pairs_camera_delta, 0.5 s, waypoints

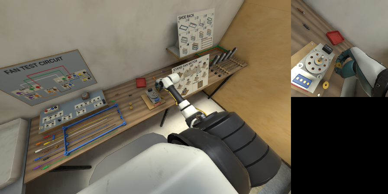R 117 -71 862, 0 58 81, -53 -69 49, 13, tips 15 34 124, 24 61 125, 6 63 124, -10 43 56, -22 41 51. Base. Head -29 55. Camera 1553, 0 -57 -82

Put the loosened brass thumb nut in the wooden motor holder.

position x=+0 y=+19 z=+39 rotation rx=+0.5 ry=+1.7 rz=+2.5 grip=-13 thumb thumb_x=+1 thumb_y=+8 thumb_z=-2 index index_x=-2 index_y=-5 index_z=-1 middle middle_x=+0 middle_y=-4 middle_z=-1 ring ring_x=+0 ring_y=+0 ring_z=+0 little little_x=+0 little_y=+0 little_z=+0 | base forward=+0 left=+0 turn_left=+0.0
